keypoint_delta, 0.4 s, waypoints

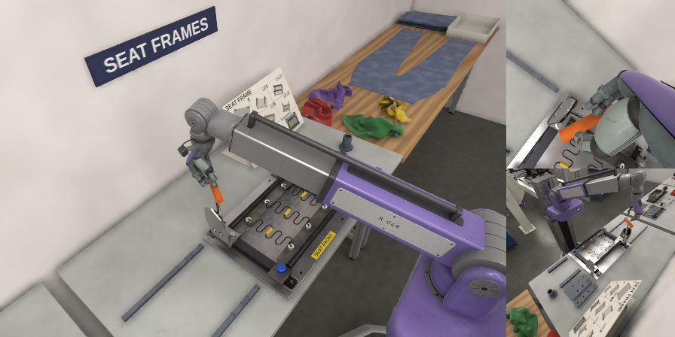R -160 690 695, 36 89 -29, -69 46 56, 35, tips 15 23 122, 21 72 123, 4 72 123, -12 73 120, -27 73 107. Base. Camera 999, -3 68 74, 100 4 0

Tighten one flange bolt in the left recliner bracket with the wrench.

R517511462509518621483506543t500500500i500500500m500499500r500500500l500499500 B500500500
